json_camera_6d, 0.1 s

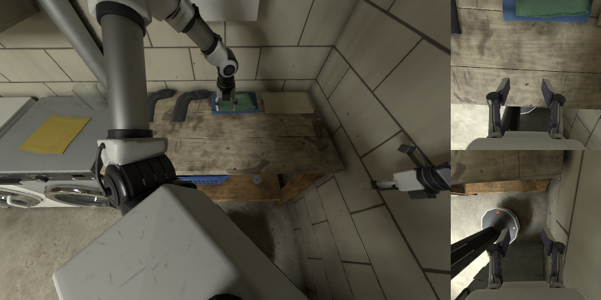R 503 125 525, -18 37 91, 98 6 18, 60. L 2 -196 710, 0 42 91, 100 -3 1, 60. Camera 1550, 0 -54 -84
{"right": {"position": [0.503, 0.125, 0.525], "rotation": [-0.010, -0.928, 0.373, 0.983, 0.060, 0.175], "gripper": 0.060}, "left": {"position": [0.002, -0.196, 0.710], "rotation": [-0.028, -0.907, 0.421, 1.000, -0.025, 0.013], "gripper": 0.060}}

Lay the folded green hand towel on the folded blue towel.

{"done": true}
